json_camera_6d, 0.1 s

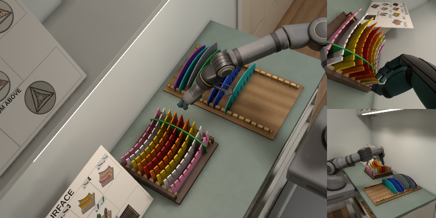R 88 -16 1547, -9 34 94, -84 48 -25, 12, tips 12 27 104, 18 52 105, 4 52 105. Base. Camera 1453, -14 -55 -83
{"arm": {"position": [0.088, -0.016, 1.547], "rotation": [0.540, 0.808, -0.237, -0.837, 0.485, -0.254], "gripper": 0.012, "thumb": [0.012, 0.027, 0.104], "index": [0.018, 0.052, 0.105], "middle": [0.004, 0.052, 0.105]}, "base": [0.000, 0.000, 0.000]}

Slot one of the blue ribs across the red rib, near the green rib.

{"arm": {"position": [0.107, -0.041, 1.561], "rotation": [0.385, 0.884, -0.267, -0.923, 0.362, -0.133], "gripper": 0.011, "thumb": [0.013, 0.027, 0.103], "index": [0.018, 0.052, 0.105], "middle": [0.004, 0.052, 0.105]}, "base": [0.000, 0.000, 0.000]}
